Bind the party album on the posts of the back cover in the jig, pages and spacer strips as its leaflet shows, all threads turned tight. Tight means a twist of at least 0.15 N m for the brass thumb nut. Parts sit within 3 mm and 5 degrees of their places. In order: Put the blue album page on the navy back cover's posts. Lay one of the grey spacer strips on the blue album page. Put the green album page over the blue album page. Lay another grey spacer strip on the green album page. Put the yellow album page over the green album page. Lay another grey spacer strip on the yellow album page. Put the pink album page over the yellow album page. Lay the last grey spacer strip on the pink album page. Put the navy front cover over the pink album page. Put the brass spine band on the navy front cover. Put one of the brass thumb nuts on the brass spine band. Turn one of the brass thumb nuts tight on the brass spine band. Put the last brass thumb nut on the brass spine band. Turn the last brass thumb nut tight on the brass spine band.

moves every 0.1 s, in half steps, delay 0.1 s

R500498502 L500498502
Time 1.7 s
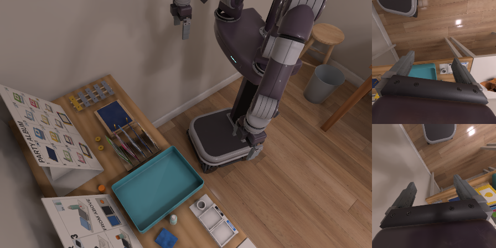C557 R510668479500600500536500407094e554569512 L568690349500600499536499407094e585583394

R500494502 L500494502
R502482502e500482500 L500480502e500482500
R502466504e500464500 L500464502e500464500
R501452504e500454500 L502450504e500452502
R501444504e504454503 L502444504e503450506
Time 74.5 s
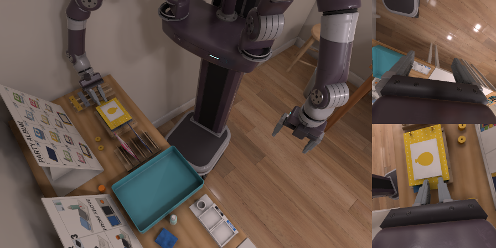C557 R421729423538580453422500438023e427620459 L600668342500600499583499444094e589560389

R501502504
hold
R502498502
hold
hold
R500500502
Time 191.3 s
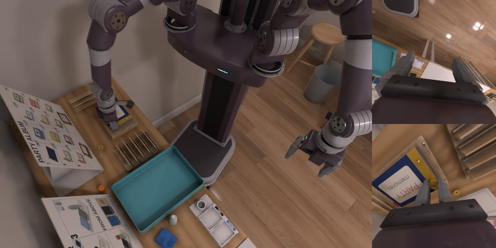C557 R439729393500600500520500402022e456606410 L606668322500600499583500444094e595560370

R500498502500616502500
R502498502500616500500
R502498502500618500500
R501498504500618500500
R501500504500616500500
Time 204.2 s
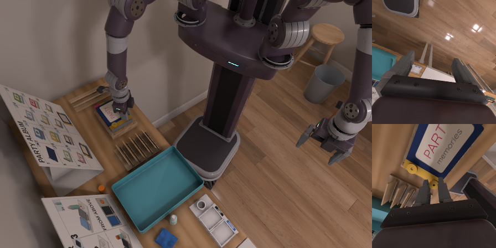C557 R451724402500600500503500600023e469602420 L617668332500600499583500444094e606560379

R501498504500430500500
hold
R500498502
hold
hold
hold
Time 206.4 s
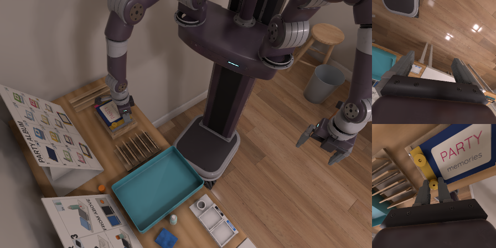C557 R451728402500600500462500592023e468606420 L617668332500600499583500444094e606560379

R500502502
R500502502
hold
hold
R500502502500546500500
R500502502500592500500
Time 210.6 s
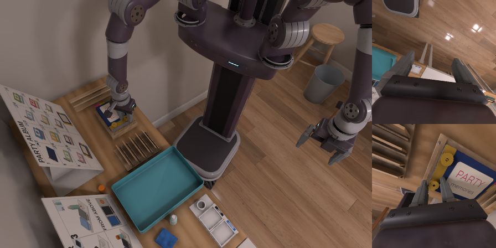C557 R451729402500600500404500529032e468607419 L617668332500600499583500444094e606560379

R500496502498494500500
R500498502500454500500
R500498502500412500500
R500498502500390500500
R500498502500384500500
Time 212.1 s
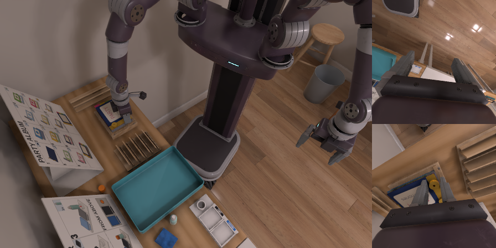C557 R451728402500600500550500413032e468606420 L617668332500600499583500444094e606560379

R500498502500386500500
R500498502500384500500
R500498502500386500500
R500498502500384500500
R500498502500384500500
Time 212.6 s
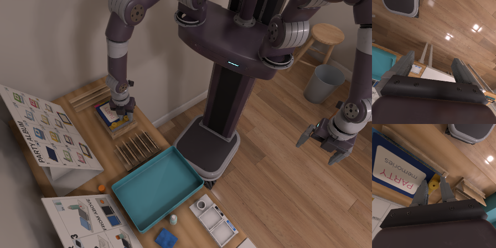C557 R451728402500600500600500499032e468606420 L617668332500600499583500444094e606560379

R500498502500384500500
R500498502500386500500
R500498502500384500500
R500500502500384500500
R500500502500384500500
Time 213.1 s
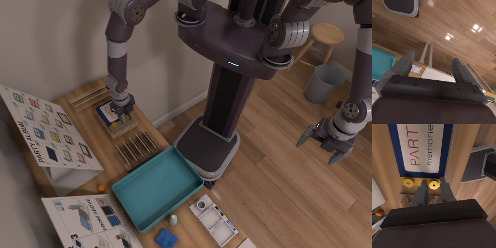C557 R451728402500600500552500586032e468606420 L617668332500600499583500444094e606560379

R501498504500386500500
R501498504498392500500
R500498502498430500500
hold
R500498502500496500500
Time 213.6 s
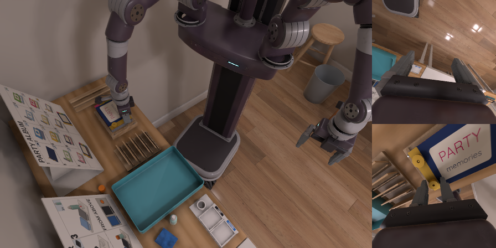C557 R451728402500600500463500593032e468606420 L617668332500600499583500444094e606560379

R500498502500500500468
hold
hold
hold
R500498502500508500500
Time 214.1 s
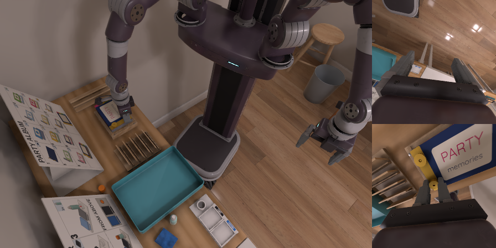C557 R451728402500600500461500592022e468606420 L617668332500600499583500444094e606560379

R500498502500546500500
R500498502500590500500
R500498502500612500500
R500498502500614500500
R500498502500616500500
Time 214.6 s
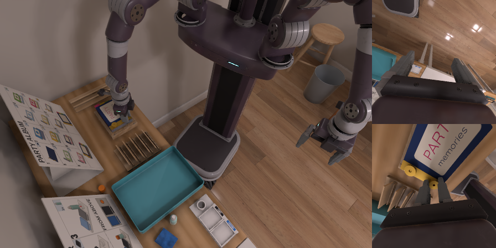C557 R451728402500600500533500594022e468606420 L617668332500600499583500444094e606560380

R500498502500616500500
R500498502500616500500
R500498502500616500500
R500498502500616500500
R500498502500614500500
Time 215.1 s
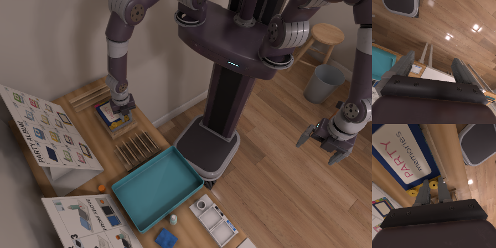C557 R451728402500600500596500529022e469606420 L617668332500600499583500444094e606560380

R500498502500614500500e495498495 Le500502498
R500498502500616500500
R500498502500616500500
R500498502500616500500
R500498502500616500500
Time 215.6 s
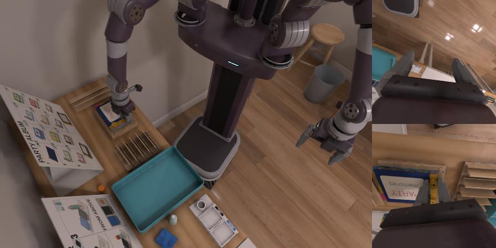C557 R451728402500600500567500425022e468606419 L617668333500600500583500444094e606560380

R500498502500616500500
R500498502500616500500
R500498502500616500500
R500498502500616500500
R502498502500616500500
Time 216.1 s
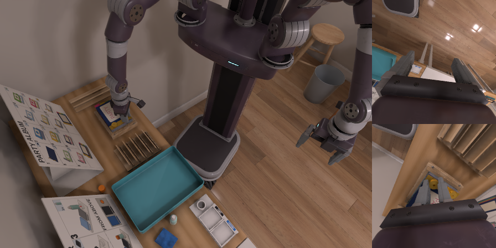C557 R451728402500600500479500402022e468606419 L617668333500600499583500444094e606560380

R502498502500614500500
R500500502500614500500
R500498502500616500500
R500498502500618500500
R500498502500616500500
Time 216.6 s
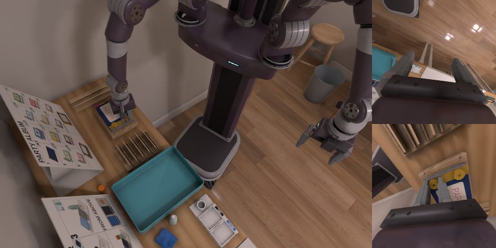C557 R451728402500600500405500469022e468606419 L617668333500600499583500444094e606560380

R500498502500608500500
R500498502500568500500
R500498502500526500500
hold
hold
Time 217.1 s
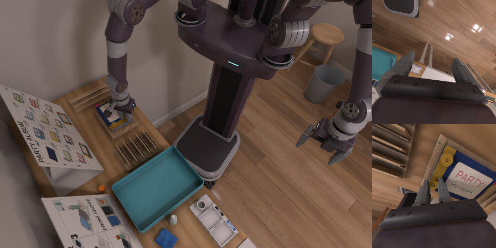C557 R451728402500600500405500530022e468606419 L617668332500600499583500444094e606560380

R500498502500500500510
hold
hold
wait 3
R500500502500492500500
R500500502500454500500
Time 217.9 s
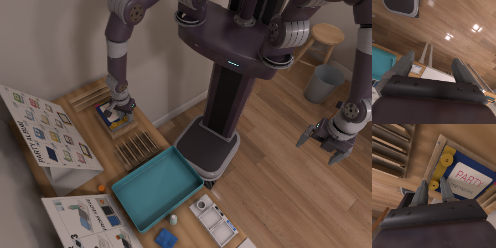C557 R451728402500600500404500529032e468606419 L617668333500600499583500444094e606560380

R500498502500412500500
R500498502500388500500
R500498502500386500500
R500498502500384500500
R500498502500384500500
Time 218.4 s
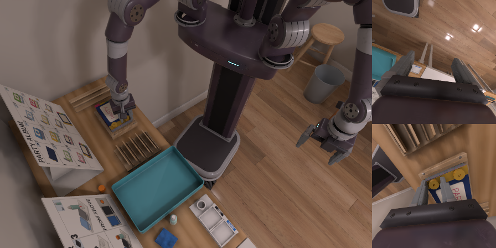C557 R451728402500600500414500449032e468606419 L617668332500600499583500444094e606560380

R500500502500384498500
R500498502500384498500
R500498502498386500500
R500498502498386500500
R500498502500384500500
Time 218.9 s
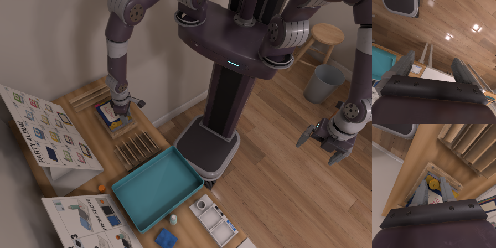C557 R451728402500600500500500400032e468606420 L617668332500600499583500444094e606560380

R500498502500384500500
R500498502500384500500
R500498502500384500500
R500498502500384500500
R500500502500384500500
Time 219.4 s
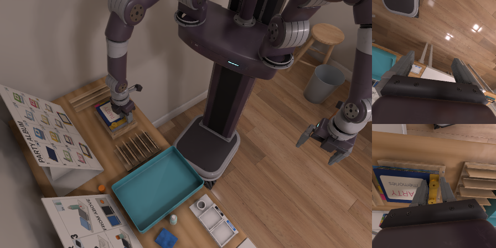C557 R451728402500600500586500450032e468606420 L617668332500600499583500444094e606560380

R500500502500384500500
R500500502500386500500
R500498502500386500500
R501498504500384500500
R500498502498384500500
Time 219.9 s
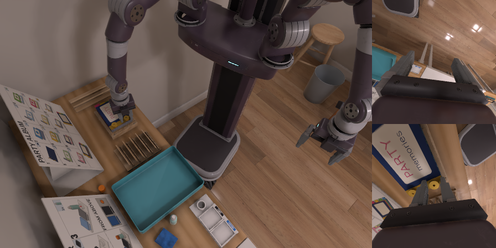C557 R451728402500600500587500549032e468606420 L617668332500600499583500444094e606560380

R500498502498384500500
R500498502500386500500
R500498502500384500500
R500500502500384500500
R500500502498392500500
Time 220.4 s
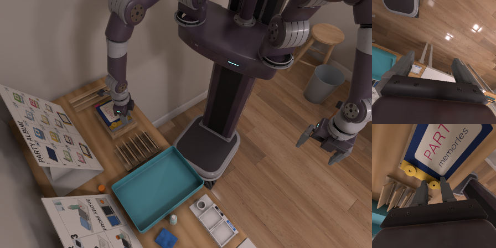C557 R451728402500600500502500600032e468606420 L617668332500600499583500444094e606560380

R500498502498430500500
R500498502
hold
R500498502500500500468
R500498502
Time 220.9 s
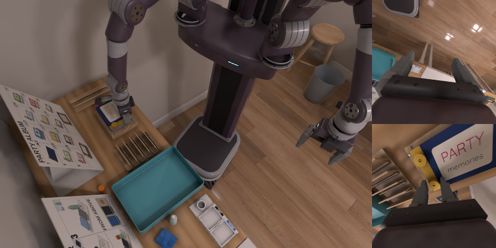C557 R451728402500600500461500592030e468606420 L617668333500600499583500444094e606560380

hold
hold
R500498502500508500500
R500498502500548500500
R500498502500590500500
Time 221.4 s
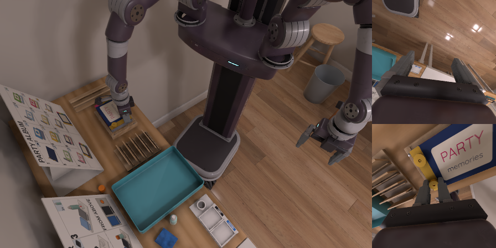C557 R451728402500600500466500594022e468606420 L617668332500600499583500444094e606560380

R500498502500610500500
R500498502500614500500
R500498502500614500500
R500498502500616500500
R500498502500616500500
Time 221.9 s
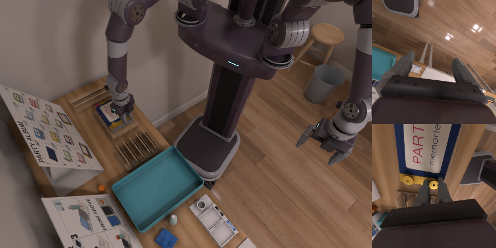C557 R451728402500600500560500580022e468606420 L617668332500600499583500444094e606560380

R500498502500616500500
R500498502500616500500
R500498502500616498500
R500498502500616498500
R500498502500616500500
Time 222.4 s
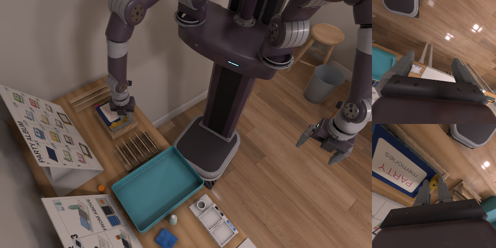C557 R451728402500600500598500478022e468606420 L617668332500600499583500444094e606560380

R502498502500616500500
R502498502500616498500
R500498502500614498500
R500498502500616500500
R500498502500616500500
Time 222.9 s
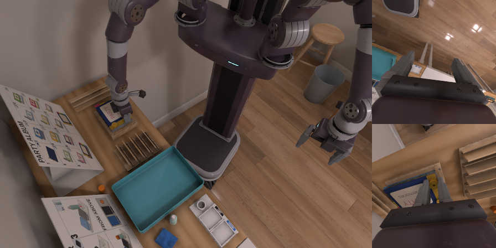C557 R451729402500600500540500409022e468606420 L617668332500600499583500444094e606560380

R500498502500616500500
R500498502500616500500
R500498502500614500500e495498495 Le500502498
R500498502500614500500
R500498502500616500500
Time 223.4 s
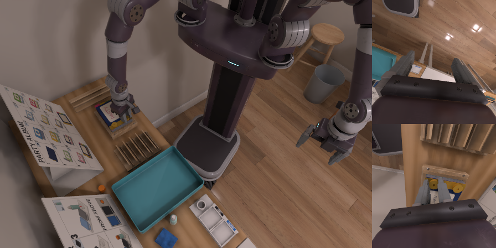C557 R451728402500600500441500419022e468606419 L617668332500600499583500444094e606560380

R500498502500616500500
R500498502500616500500
R500498502500616500500
R500498502500608500500
R500498502500570500500
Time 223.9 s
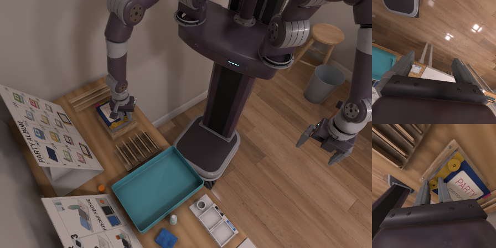C557 R451729402500600500400500510022e468606419 L617668332500600499583500444094e606560380

hold
hold
hold
R500498502500500500510
hold
hold
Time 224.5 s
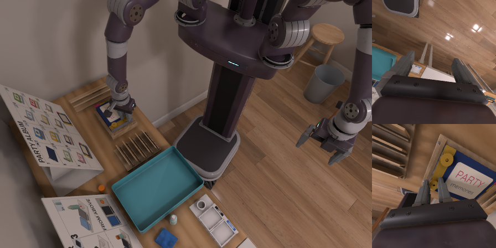C557 R451729402500600500405500530030e468606419 L617668332500600499583500444094e606560380

hold
R500498502500474500500
R500498502500430500500
R500498502500398500500
R500500502500386500500
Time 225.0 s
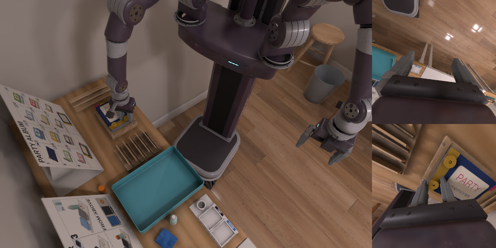C557 R451728402500600500400500508032e468606419 L617668332500600499583500444094e606560380

R500500502500384500500
R500498502500386500500
R500498502500386500500
R502498502500384500500
R502500502500384500500
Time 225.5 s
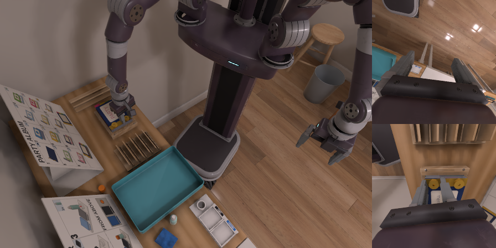C557 R451728402500600500442500419032e468606419 L617668332500600499583500444094e606560380

R500498502500384500500
R501498504500384498500
R501498504500384498500
R500500502500386500500
R500498502500384500500
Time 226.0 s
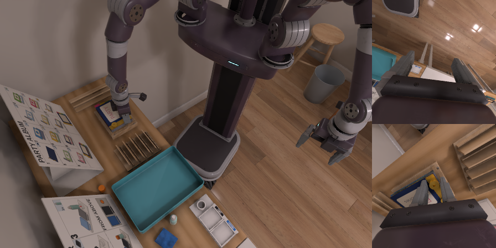C557 R451728402500600500540500409032e468606419 L617668332500600499583500444094e606560380

R500498502500384500500
R500498502500384500500
R500500502498384500500
R500498502498384500500
R498498502500384500500
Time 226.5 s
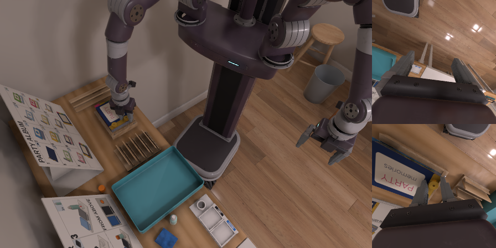C557 R451729402500600500599500489032e468606419 L617668332500600499583500444094e606560380

R498498500500386500500
R500498500500386500500
R500498502500384500500
R500498502498384500500
R500498502498386500500
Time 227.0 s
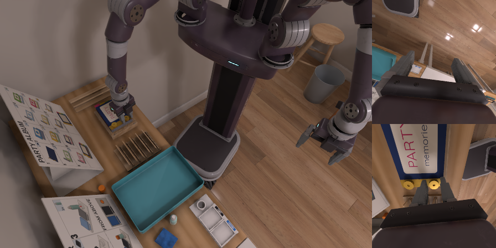C557 R451728402501600500551499586032e468606420 L617668332500600499583500444094e606560380

R501498504498386500500
R500500502500384500500
R500500502500410502500
R502498502500452500500
hold
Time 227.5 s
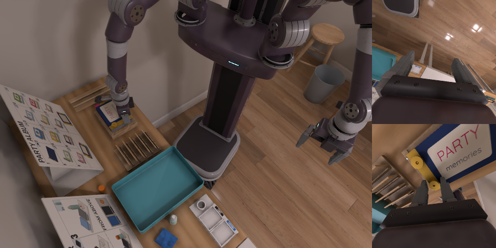C557 R451729402500600500463500593032e468606420 L617668332500600499583500444094e606560380

R500498502
R498500502498502500468
hold
R500498502
hold
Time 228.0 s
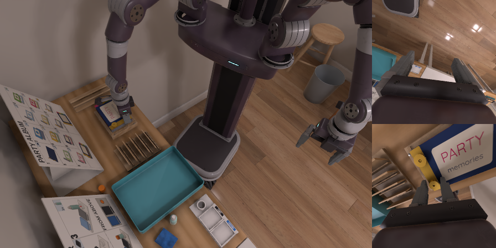C557 R451729402500600500461501592032e468606420 L617668332500600499583500444094e606560380

hold
hold
hold
hold
R500500502500524500500
